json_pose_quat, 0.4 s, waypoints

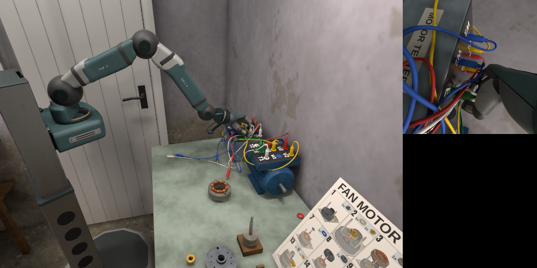R 667 -405 133, 26 -80 -54, 96 25 10, 2, tips 17 34 105, 18 59 107, 7 43 69. Base. Camera -112 -967 657, 56 67 -49, 75 -66 -3
{"arm": {"position": [0.667, -0.405, 0.133], "rotation": [0.403, 0.556, 0.679, -0.258], "gripper": 0.002, "thumb": [0.017, 0.034, 0.105], "index": [0.018, 0.059, 0.107], "middle": [0.007, 0.043, 0.069]}, "base": [0.000, 0.000, 0.000]}

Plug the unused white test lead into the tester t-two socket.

{"arm": {"position": [0.666, -0.406, 0.130], "rotation": [0.402, 0.556, 0.680, -0.258], "gripper": 0.011, "thumb": [0.018, 0.028, 0.107], "index": [0.017, 0.065, 0.108], "middle": [0.007, 0.043, 0.074]}}
